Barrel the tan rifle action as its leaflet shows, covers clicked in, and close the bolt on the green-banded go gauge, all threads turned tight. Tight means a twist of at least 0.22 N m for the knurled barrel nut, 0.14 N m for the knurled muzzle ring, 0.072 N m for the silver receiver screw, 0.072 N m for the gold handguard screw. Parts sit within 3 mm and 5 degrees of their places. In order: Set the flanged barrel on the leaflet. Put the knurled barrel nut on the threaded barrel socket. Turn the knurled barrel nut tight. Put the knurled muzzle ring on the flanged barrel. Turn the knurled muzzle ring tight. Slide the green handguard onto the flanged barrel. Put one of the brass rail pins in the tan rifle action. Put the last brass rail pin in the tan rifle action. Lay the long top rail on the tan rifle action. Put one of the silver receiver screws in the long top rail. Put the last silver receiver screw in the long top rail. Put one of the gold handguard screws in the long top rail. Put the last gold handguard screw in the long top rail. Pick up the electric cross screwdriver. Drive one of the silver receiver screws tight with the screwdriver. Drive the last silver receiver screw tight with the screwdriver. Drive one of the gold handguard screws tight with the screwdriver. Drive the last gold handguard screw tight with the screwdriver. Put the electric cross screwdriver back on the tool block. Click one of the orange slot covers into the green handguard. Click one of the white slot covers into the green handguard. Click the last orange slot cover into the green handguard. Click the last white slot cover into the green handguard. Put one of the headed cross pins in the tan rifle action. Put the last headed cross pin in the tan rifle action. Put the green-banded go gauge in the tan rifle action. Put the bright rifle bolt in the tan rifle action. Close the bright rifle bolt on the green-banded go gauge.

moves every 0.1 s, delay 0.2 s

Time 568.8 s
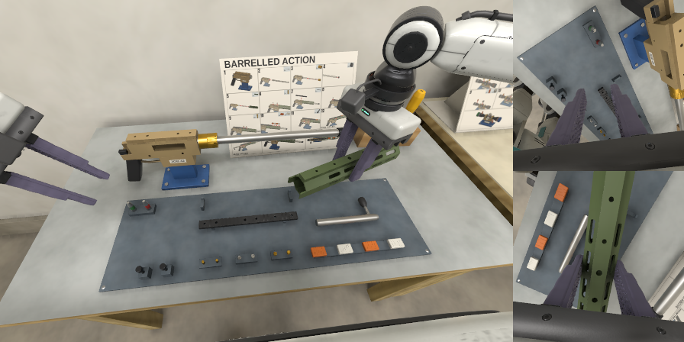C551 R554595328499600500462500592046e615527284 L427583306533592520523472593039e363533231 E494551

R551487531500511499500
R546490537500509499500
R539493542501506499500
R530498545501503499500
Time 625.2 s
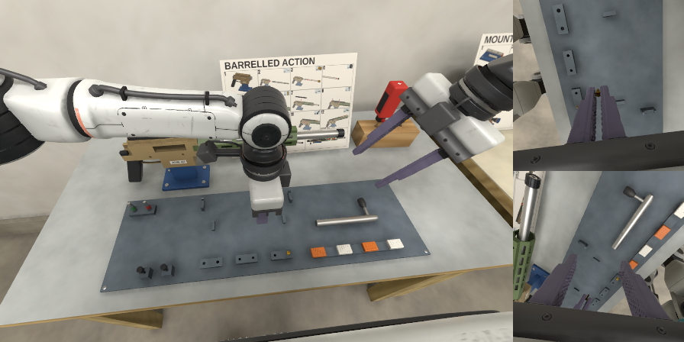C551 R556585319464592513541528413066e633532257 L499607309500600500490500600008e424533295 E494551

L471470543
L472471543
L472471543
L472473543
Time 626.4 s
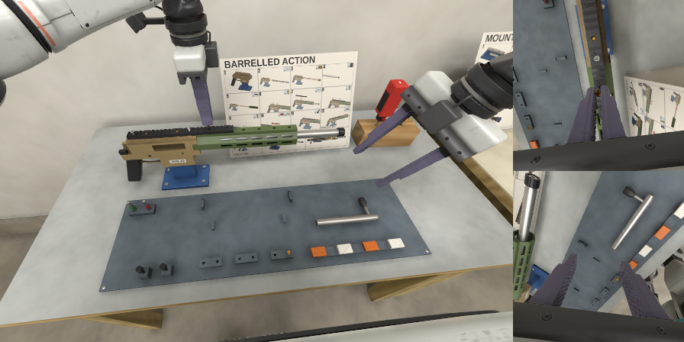C551 R556584319464593513541528413066e633531257 L471583355500600499490501600008e427524295 E494551

hold
hold
L500501500
L500502500
L500504500
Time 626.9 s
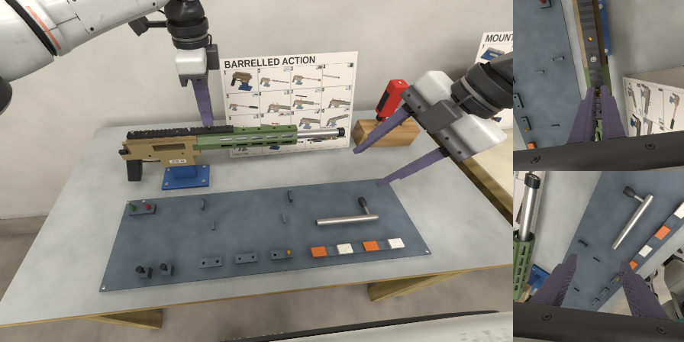C551 R556584319464593513541528413066e633531257 L471584355500600500490500600008e427524295 E494551

L500505500500499500500
L500507500
L500509500
L500508500
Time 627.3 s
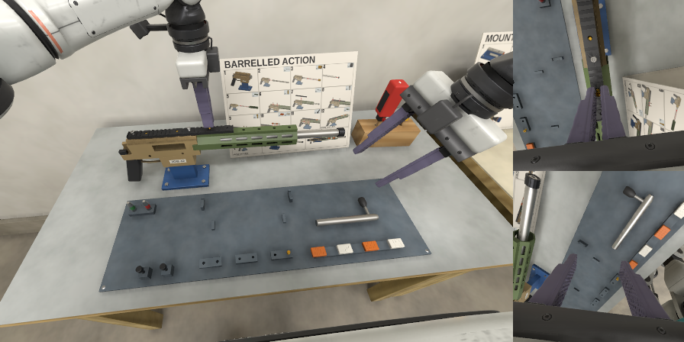C551 R556584319464593513541528413066e633531257 L471585355500600500490500599008e427525295 E494551

L500506500
hold
hold
L500500500
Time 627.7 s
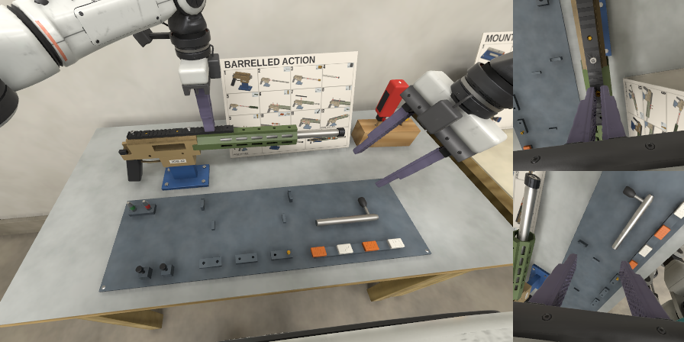C551 R556584319464592513541528413066e633531257 L471588355500600500490500599008e426526295 E494551

hold
hold
hold
L500500500500500500514
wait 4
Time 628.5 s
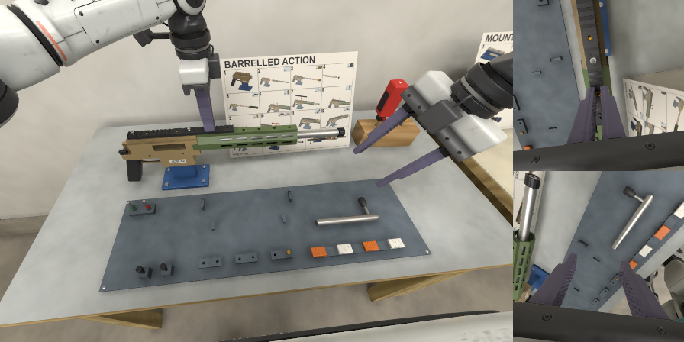C551 R556584319464593513541528413066e633531257 L471588355500600500490500599022e426526295 E494551

hold
L500499500
L501495499
L503492496
L508490489
L514493481
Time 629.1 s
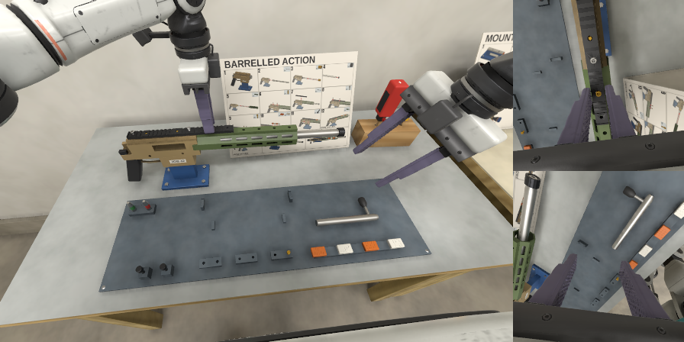C551 R556584319464593513541528413066e633531257 L471587355500600500490500599022e426526295 E494551

L521500472
L527508465
L531516460e497505500
L534522456e501506501
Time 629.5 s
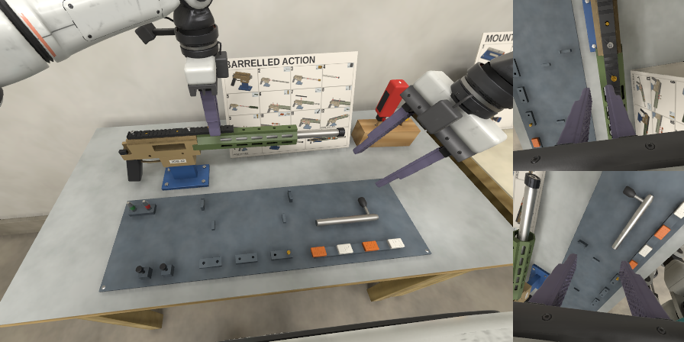C551 R556584319464592513541528413066e633531257 L477585347500600501490499599022e424524294 E494551

L535524455e506507502
L535524455
L534524455
L534524456
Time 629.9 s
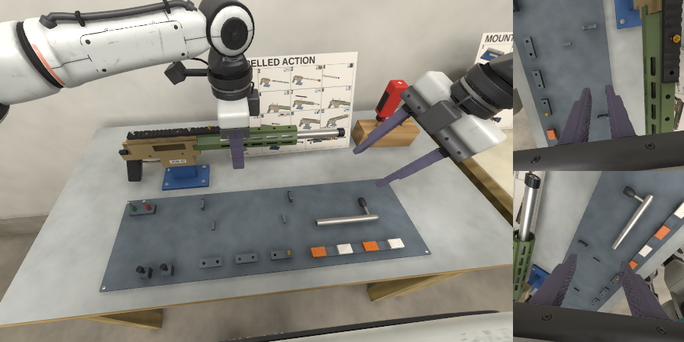C551 R556584319464593513541528413066e633532257 L492594328500600501490499599022e424527295 E494551

L534524457
L532525459e526512503
L529527462e525511502
L524527468
